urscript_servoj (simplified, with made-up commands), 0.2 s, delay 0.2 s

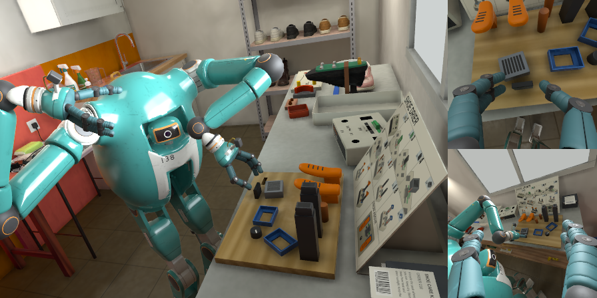R joints 37 67 48 137 -63 85 -53, 295 -225 445, 53 76 -37, 68 -65 -34, 126, tips 0 -75 146, 12 74 147, -12 74 147. L joints 103 36 -97 131 -124 100 42, 391 91 88, 57 26 -78, 26 -96 -13, 56, tips 0 37 145, 12 -36 147, -12 -36 146. Torso joints 469. Base. Camera 1030 -527 644, -69 57 -44, 70 69 -20
right: servoj([0.6448, 1.1719, 0.8311, 2.3942, -1.0962, 1.4875, -0.9199])
right: rq_move(0)
right: set_thumb([0.000, -0.075, 0.146])
right: set_index([0.012, 0.074, 0.147])
right: set_middle([-0.012, 0.074, 0.147])
left: servoj([1.7905, 0.6257, -1.6963, 2.2859, -2.1692, 1.7495, 0.7402])
left: rq_move(143)
left: set_thumb([0.000, 0.037, 0.145])
left: set_index([0.012, -0.036, 0.147])
left: set_middle([-0.012, -0.036, 0.146])
set_torso([0.469])
set_base([0.000, 0.000, 0.0000])

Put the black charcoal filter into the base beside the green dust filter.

left: servoj([1.7573, 0.6285, -1.7256, 2.2566, -2.2133, 1.7163, 0.7233])
left: rq_move(155)
left: set_thumb([0.000, 0.034, 0.145])
left: set_index([0.012, -0.033, 0.146])
left: set_middle([-0.012, -0.033, 0.147])
set_base([0.000, 0.000, 0.0001])
